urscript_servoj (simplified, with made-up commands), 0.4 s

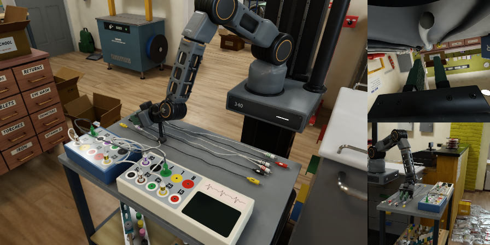R joints 23 54 107 -105 55 -22, 454 -333 886, 4 -88 -47, 100 4 0, 21. Torso joints 558. Base. Camera 1004 283 1372, -69 -50 -53, -59 81 1
servoj([0.4070, 0.9356, 1.8620, -1.8246, 0.9665, -0.3786])
rq_move(197)
set_torso([0.558])
set_base([0.000, 0.000, 0.0000])

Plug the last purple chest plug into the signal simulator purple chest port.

servoj([0.3536, 1.0006, 1.7813, -1.6755, 1.0116, -0.4064])
set_base([0.000, 0.000, -0.0001])
